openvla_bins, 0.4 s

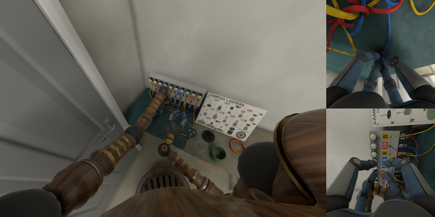R 129 46 814, 44 -73 52, -63 16 76, 36, tips 0 -28 179, 28 0 178, 0 28 179, -28 0 179. L -90 53 1040, -33 68 66, 90 43 2, 0, tips 0 8 181, 18 3 180, 6 -3 180, -6 -4 182. Base. Head -10 54. Camera 904, 0 -58 -81

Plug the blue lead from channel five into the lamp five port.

128 128 128 128 128 128 47 128 128 128 128 128 128 128 128 128 128 128 128 128 126 127 128 128 128 0 128 128 128 128 128 128 128 128 129 128 128 128 128 128 128 128 128
